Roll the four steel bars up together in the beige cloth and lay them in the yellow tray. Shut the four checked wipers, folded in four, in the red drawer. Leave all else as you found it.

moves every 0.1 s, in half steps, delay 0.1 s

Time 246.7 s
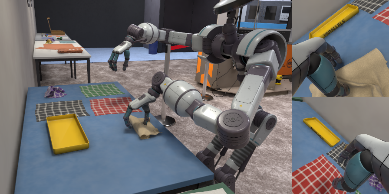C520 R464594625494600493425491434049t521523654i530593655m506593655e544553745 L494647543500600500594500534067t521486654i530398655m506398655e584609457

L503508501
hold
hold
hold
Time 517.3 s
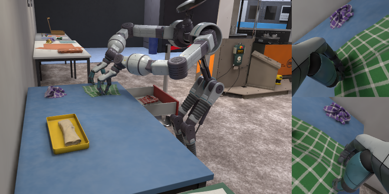C520 R414648727499600502408500461050t522523653i530593654m506593654e463552843 L432649674500600498592501538000t522449651i529431654m505434653e551588618

R507502501
R508502503
R507502501
R504502500
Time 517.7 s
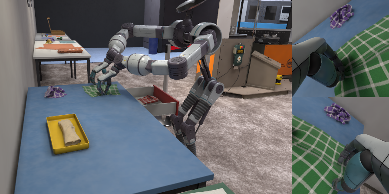C520 R415648728498600501408499461050t522523653i530593654m506593654e463553844 L432649674500600498592501538000t522449651i529431654m505434653e551588618

hold
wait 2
R500504500
R502508499
R504510498
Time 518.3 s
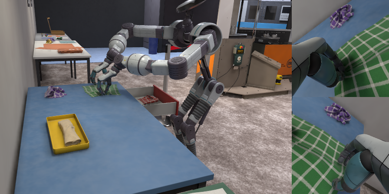C520 R416648728498600501408499461050t522523653i530593654m506593654e463553844 L432649674500600498592501538000t522449651i529431654m505434653e551588618

R504510498
R502510499
R500510500e499498498
R500510500
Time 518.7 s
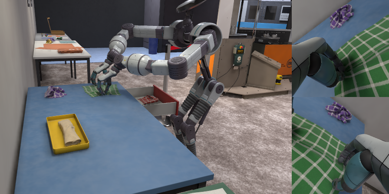C520 R416650728498600501408499461050t521523653i530593654m506593654e463553844 L432649674500600498592501538000t522449651i529431654m505434653e551588618

R500514500
hold
hold
Rt501500500i500499500m500499500
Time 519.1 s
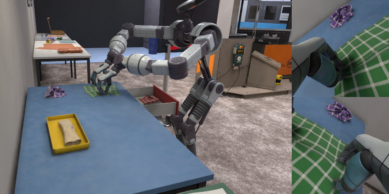C520 R417650728499600501408500461049t521523653i530593654m506593654e463553843 L433649674500600498592501538000t522449651i529431654m505434653e551588618

Rt501504500i500496500m500495500
hold
Ri500496500m500495500
Rt501504500i500496500m500495500
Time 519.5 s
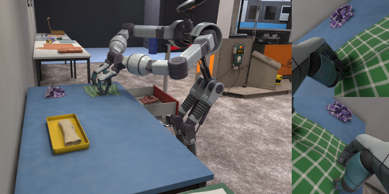C520 R417650728499600502408500461043t521525653i530589654m506588654e463553843 L433649674500600498592501538000t522449651i529431654m505434653e551588618

Ri500496500m500495500
Rt501504500i500496500m500495500
Rt501505500i500496500m500495500
Ri500496500m500495500
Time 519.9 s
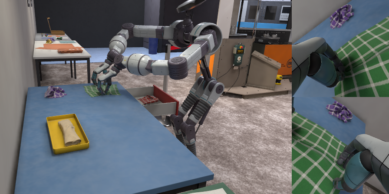C520 R417650728499600502408500461037t521526653i530584654m506582654e463553843 L433649674500600498592501538000t522449651i529431654m505434653e551588618

Rt501505500i500496500m500495500
Rt501505500i500496500m500495500
Rt501506500i500495500m500495500
Ri500495500m500495500
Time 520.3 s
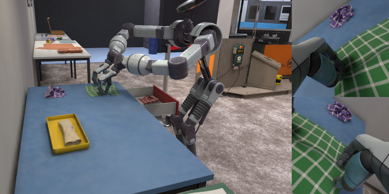C520 R417650728499600502408500461028t521528653i530579655m506576654e463553843 L433649674500600498592501538000t522449651i529431654m505434653e551588618

Rt501506500i500495500m500495500
Rt501506500i500495500m500495500
Rt501507500i500495500m500495500
Rt500507500i500495500m500495500
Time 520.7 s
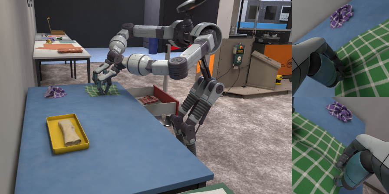C520 R417650728499600502408500461018t521533653i530573655m506570655e463553843 L433649674500600498592501538000t522449651i529431654m505434653e551588618

Rt500507500i500495500m500495500
Rt500502500i500495500m500495500
Ri500494500m500495500
Ri500494500m500495500
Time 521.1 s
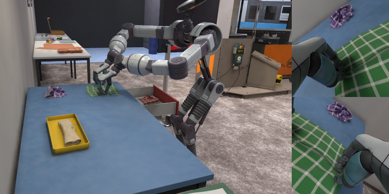C520 R417650728499600501408500461009t521536654i530567655m506564655e463553843 L433649674500600498592501538000t522449651i529431654m505434653e551588618

R496514502i500494500
Rt501509498i500495498m500498499
Rt502522495i499488495m500494497
Rt504532489i499484492m501491495
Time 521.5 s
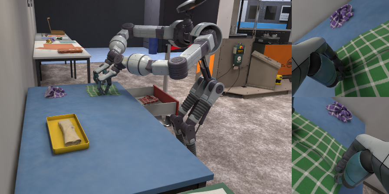C520 R417650728499600501408500461000t521544652i529555652m506558653e463553844 L433649674500600498592501538000t522449651i529431654m505434653e551588618

Rt504530489i499486493m501491495
Rt505528489
Ri500486492
Rt505527489i499483491
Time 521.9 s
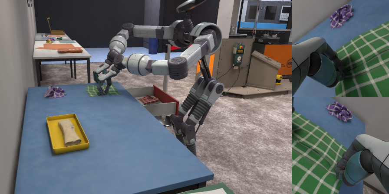C520 R417650728499600501408499461000t520547651i530557653m506556652e463553844 L433649674500600498592501538000t522449651i529431654m505434653e551588618

Ri499483492
hold
hold
Ri499482491
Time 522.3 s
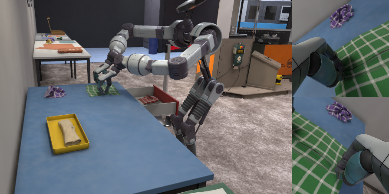C520 R417650728498600501408499461000t520548651i530557653m506556652e463554844 L433649674500600498592501538000t522449651i529431654m505434653e551588618

hold
hold
Rt505527489
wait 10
R498504501 L499506498
R496498502 L499500498
R496494500 L500496500
R497488499 L500490500
R500486500 L500486500m501507497
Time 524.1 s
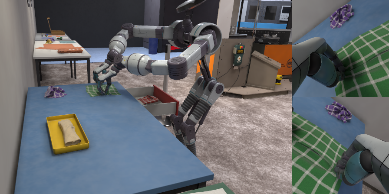C520 R416649728499600501408499461000t520548651i530558653m506556652e463553844 L432648674500600498592500538000t522449651i529431654m506434653e551587618

R500486500 L502486499
R500488500 L502488499
R499488498 L500488500t503474489
R499488498 L498488501
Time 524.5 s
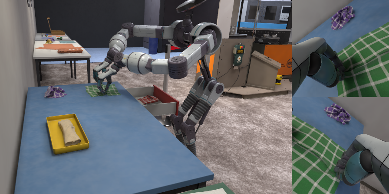C520 R416646728498600501408499461000t520548651i530558653m506556652e463552845 L433645674500600498592500538000t522449651i529431654m506434653e551586617

R500488500 L501488502
R500488500i498486492m500498497e500486500 L501488502i500520492m500508496
R500488500t504523491i499488493m500499498 L500488500e497488499
R500492500t503516494i499493495m500501499
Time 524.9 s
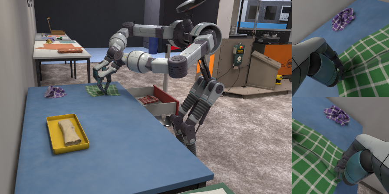C520 R416643728498600501408499461000t520550651i531559653m506557652e463549845 L433643674500600498592500538000t522449652i531432654m505434653e551585617

Rt502507497i497498498m500502500 Lt503474488
Rt501498500i495505501m500503501
Rt501493501i498504501m499504502
Rt501494501i500503501
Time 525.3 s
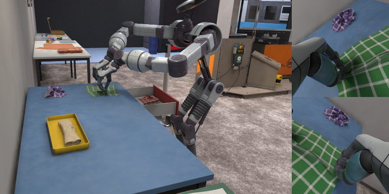C520 R416643728499600501408499461000t519551650i531561653m506561653e463549845 L432642674501600498592500538000t522449652i532434654m505435653e551584617

hold
Rt501503499i500497499m500499499
Rt500495501i500502501m500501500 L501498502
Rt500498502
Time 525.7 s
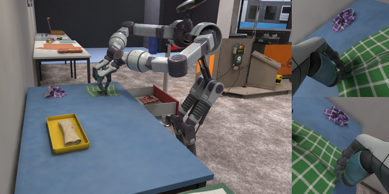C520 R416643728499600501408499461000t520546651i531563654m505564654e463549845 L433642674501600498592500538000t522449652i532434654m505435653e551584617

Rt500498502i499502501m501501501 L500500500
Rt501502501
Rt501504500
Rt501505500i499499500
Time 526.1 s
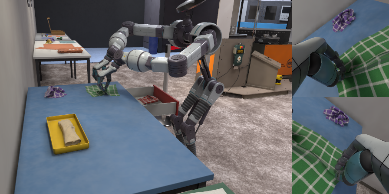C520 R416643728499600501408499461000t521546653i530565655m506565655e463549845 L433642674501600498592500538000t522449652i532434654m505435653e551584617

Rt501505500
Rt500504500i500499500
Rt501507498i500494498m500497499
Rt502519493i499486494m500493497
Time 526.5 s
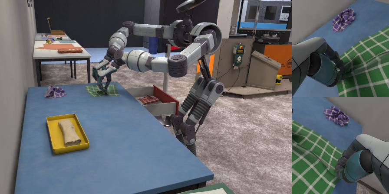C520 R416643728499600501408499461000t521550653i530564655m506563654e463549845 L433642674501600498592500538000t522449652i532434654m505435653e551584617

Rt503522491i499484493m500492496
Rt502514495i500489496m500497498
Rt502505498i501495498m501500500
Rt501499499i500499499m500502501
Rt500499500m500502501
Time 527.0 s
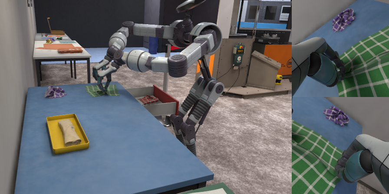C520 R416643728499600501408499461000t521551652i531564655m506562653e463549845 L433642674501600498592500538000t522449652i532434654m505435653e551584617

Ri500499500
R502500499499502503500t501500500i501500500
R503502501497502508500t500495500i500506501m500507501
R503506501495500513500t500486501i500510500m500514501
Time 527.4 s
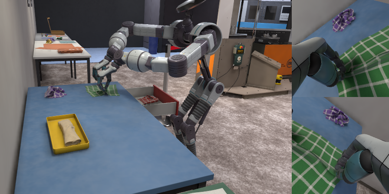C520 R416643727497600501408498462000t521549652i531565655m506563654e463550845 L433642674501600498592500538000t522449652i532434654m505435653e551584617

R503506501493500514500t500483500i500522501m500517500
R504506500493500514500t500487500i500515500m500514500
R504506498493500514500
R504508498493500514500t501498500i499501499
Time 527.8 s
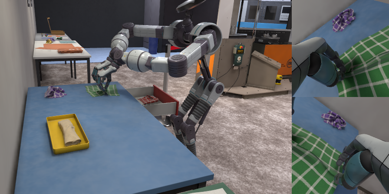C520 R416644727487599496409486462029t520533653i531584655m506582654e464554848 L433642674501600498592500538000t522449652i532434654m505435653e551584617

R504508498496500515500t501500501
R504506498495500513500
hold
hold
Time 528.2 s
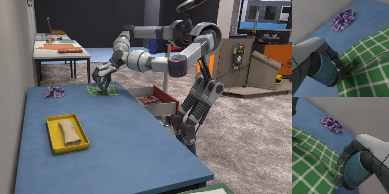C520 R417645727477597492410476463031t521532653i530584654m506584655e465558849 L433642674501600498592500538000t522449652i532434654m505435653e551584617

hold
hold
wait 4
R500504500
R500508500
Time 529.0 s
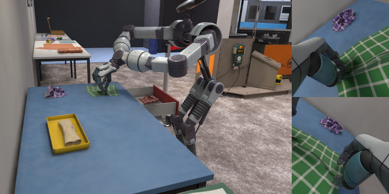C520 R417645727477597492410476463031t521532654i530584654m506584655e465558849 L433642674501600498592500538000t522449652i532434654m505435653e551584617

R500512500e498500496
R500512500
R500510500
R500510500
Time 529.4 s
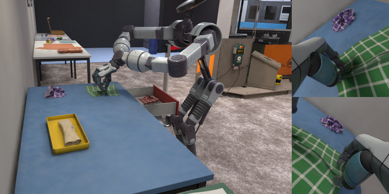C520 R417648727477597492410476463031t521532654i530584654m506584655e465558849 L433642674501600498592500538000t522449652i532434654m505435653e551584617

R500510500
R500510500
R500510500
hold
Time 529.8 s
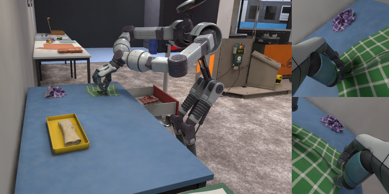C520 R417648727477597492410476463030t521533653i530584654m506584655e465559849 L433642674500600498592500538000t522449652i532434654m505435653e551584617

hold
R503510501
R506510504
R506508504t501498500
R508508503t501496500
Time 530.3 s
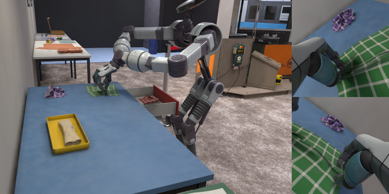C520 R417649727477597492410476463027t521536653i530584654m506584655e465559849 L433642674501600498592500538000t522449652i532434654m505435653e551584617

R508506503t501494501
R511506504t501493501
R511506504t500492501
R509506505t500492501
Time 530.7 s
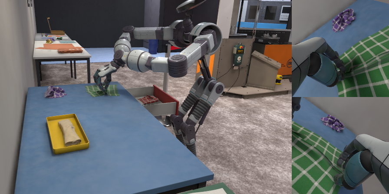C520 R419649728477597492410476463028t522535652i530584654m506584655e465560850 L433642674500600498592500538000t522449652i532434654m505435653e551584617

R509506505t500492502
R509508505
R509508505t499493502e501498502
R509508505t499492502
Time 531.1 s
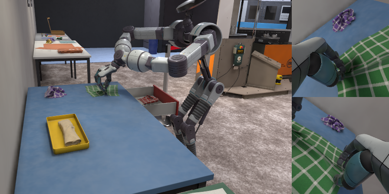C520 R421649728477597492410476463028t522535653i530584654m506584655e465560851 L433642674501600498592500538000t522449652i532434654m505435653e551584617

Rt499491502
R504510503t499492501
Rt499491501
hold
Rt499490501
R499512503504500494500
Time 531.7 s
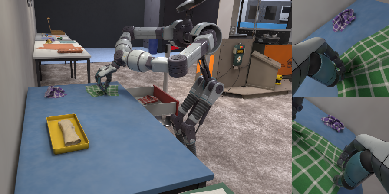C520 R421648728477597492410476463030t522533653i530584654m506584655e465559851 L433642674500600498592500538000t522449652i532434654m505435653e551584617

R498512501506500488500
R498514501507500486500
R498514501507498486500
R498514501507498486500t499490501
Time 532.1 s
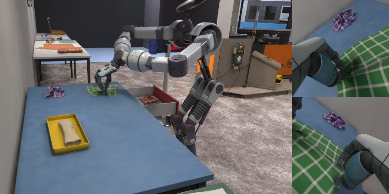C520 R421649728486599496409486462030t522533653i530584654m506584655e464557849 L433642674500600498592500538000t522449652i532434654m505435653e551584617

R498514501507500486500e493486481
R498516501506500484500t498490501e493484481
R497514499507500486500
R500512500505500491500
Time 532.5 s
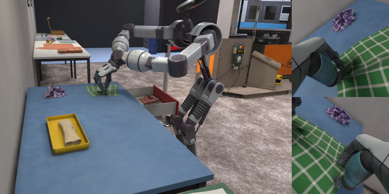C520 R421650728496600500408496461031t521532653i530584654m506584655e463553845 L433642674501600498592500538000t522449652i532434654m505435653e551584617

Rt500499501i500499500m500499500
Rt501507499i500496499m500497499
Rt502512498i500493499m500496499 L500500500
Rt501511498i500493499m500496499
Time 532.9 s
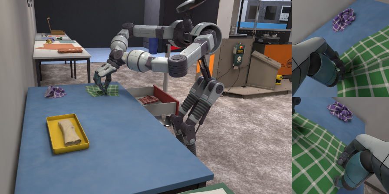C520 R421650728499600501408500461028t521532653i530581654m506582654e463553845 L433642674500600498592500538000t522449652i532434654m505435653e551584617

R498510501t501507499i500497500
Rt500501500
Rt500499501i500501501
hold
Rt501508498i500495498m500496499
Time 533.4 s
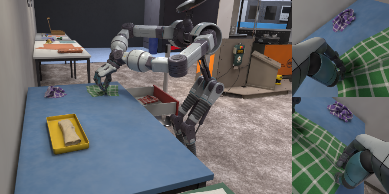C520 R421650728499600501408499461017t522540652i530577654m506579653e463553845 L433642674500600498592500538000t522449652i532434654m505435653e551584617

Rt502519494i500488496m500492498
Rt503526490i500484494m501490497
Rt502520493
Ri499489496m500495499
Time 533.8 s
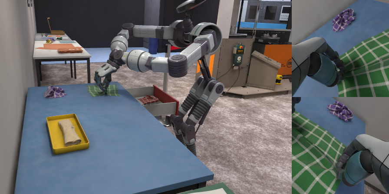C520 R421651728498600501408499461000t523553648i530570651m506570651e463553845 L433642674501600498592500538000t522449652i532434654m505435653e551584617

Rt501515494i499488496m500496499
Rt502516494i499486496m500495499
Rt502516493i500485495m500495499
Rt502517493i500485495m500495499
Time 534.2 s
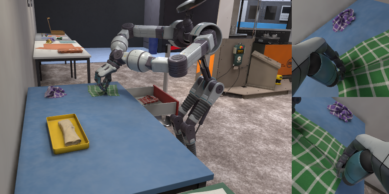C520 R421651728498600501408499461000t522554649i530569653m506566651e463553845 L433642674500600498592500538000t522449652i532434654m505435653e551584617

Rt502517493i500484494m500495499
Rt502517493i499484494
Rt502518493i499484494m500495499
Ri499484493
Rt503519492i499483493m501495498
Ri498482493m501494498
hold
Rt503520491
Rt503521491i499482492m500494497
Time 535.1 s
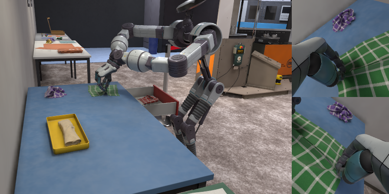C520 R421650728498600501408499461000t522555650i529567654m506563652e463553845 L433642674500600498592500538000t522449652i532434654m505435653e551584617

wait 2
R499502503i500481492
R497498504
R496492502t503521490
R497488499t503520491m501496498
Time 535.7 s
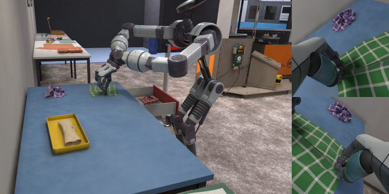C520 R420649729498600501408499461000t522558649i533566654m506560651e463552845 L433642674501600498592500538000t522449652i532434654m505435653e551584617

R499486498
R499486498
R497486499t503519491
R497486499m500496498
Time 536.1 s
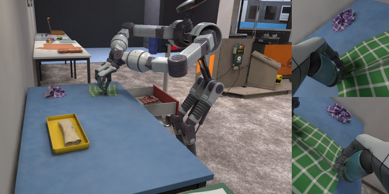C520 R420647728498600501408499461000t522558650i534566654m507560651e463551846 L433642674500600498592500538000t522449652i532434654m505435653e551584617

R497486499i495482492
R497488499
R497488499
R498488501i500479491e501486502
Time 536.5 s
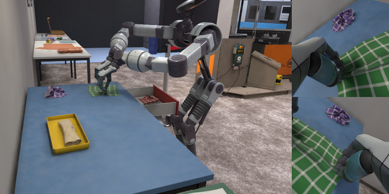C520 R419643728498600501408499461000t521558650i528568655m506561651e463550846 L433642674501600498592500538000t522449652i532434654m505435653e551584617

R500492500t504520491
hold
hold
Rm500495498
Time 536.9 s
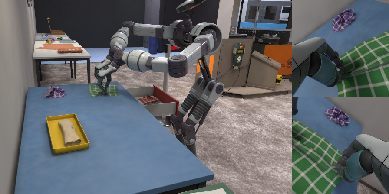C520 R419642728498600501408499461000t521558650i529568655m506561651e463548846 L433642674501600498592500538000t522449652i532434654m505435653e551584617

R498498501 L500498500
R498488501 L500488500
R496478500500502500500i499479491 L502478499
R496474500 L502474499500502500500
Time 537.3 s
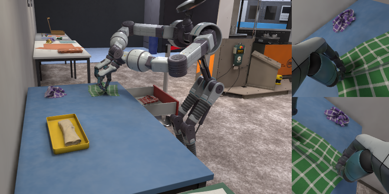C520 R419640728498600501408499462000t520558650i528568655m506560652e464547846 L433640674500600498592500538000t522449652i532434654m505435653e551583617

R496476502 L502476499
R495476503499502498500t506521490 L502476499500502500500
R494476501 L503474501
R494474501500502500500i504477490e500482496 L503474501500502500500
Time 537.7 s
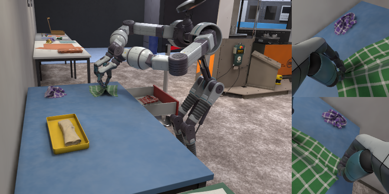C520 R418634728499600501407500463000t519558650i524569655m505560652e464545847 L433633674500600498593500537000t522449652i532434654m505435653e551581616

R496474500 L502474499
R497470499502502499500 L502470499501502497500e496480497
R497468499 L502466499e496476497
R496464500501500497500t504515493i504482493m501497499 L502464499e496478497
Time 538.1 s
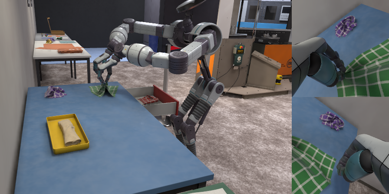C520 R417628728499600502407500464000t519558650i526569655m505560652e464541847 L434627674501600499593499536000t522449652i532434654m505435653e551577615

R498468501t503507496i504487495m500500501 L502468499501500497500
R498466501t502500499i503492497m499503501 L502466499
R498464501501500497500t500492501i500498499m499505502 L502464499
R498466501i500500501 L503466501501500497500
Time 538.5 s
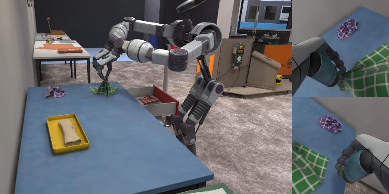C520 R416621728501600502407502464000t521555650i531567654m505562653e465538847 L434620674502600499593498536000t522449652i532434654m505435653e551574614

R498466501t500494501e504480503 L502466499
R497466499t500497501e504474498 L502466499
R497466499501500497500t501510497i499492496m500497498e503482501 L502468499501500497500
R499478498t503522492i499484493m501493496e502490499 L501478502e496486500
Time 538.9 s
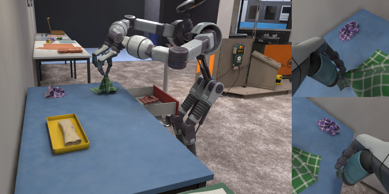C520 R416613728502600502407502464000t521551651i531565655m505565654e466533848 L434612674503600500593497536000t522449652i532434654m505435653e550570614

Rt504526489i499482492m501491496 L503498501
R497494499t503517493i499488494m501495498
Rt501508497i497493497m501498500
Rt501500500i496499500m501501501 L500502500
